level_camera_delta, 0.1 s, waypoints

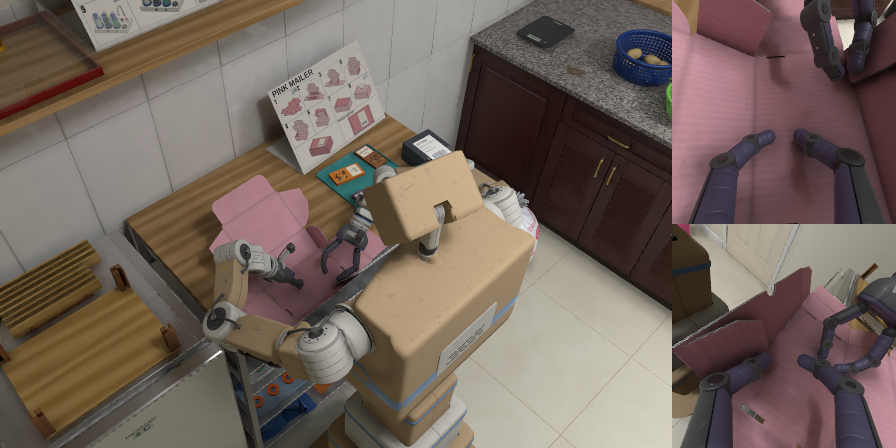R -6 1445 1103, -48 58 -66, -87 -41 27, 28, tips 0 -22 146, 0 23 146. L -115 1466 1103, 42 82 39, 68 0 -73, 20, tips 0 19 146, 0 -17 146. Base. Camera 1484, 0 75 67, 100 0 0

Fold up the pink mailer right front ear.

R492503499498509491501t500498501i500500500 L499510496499500502504t500501501i500496502 B500500500
